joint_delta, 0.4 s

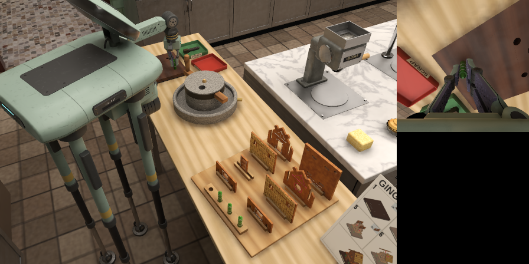R joints -82 102 82 98 77 96 127, 662 272 67, 1 0 -100, -60 80 0, 13. Torso joints 618. Base. Camera -392 -930 1045, 51 51 -69, 67 -74 -5

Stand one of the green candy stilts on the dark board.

R499492508506509492497495 B500500500
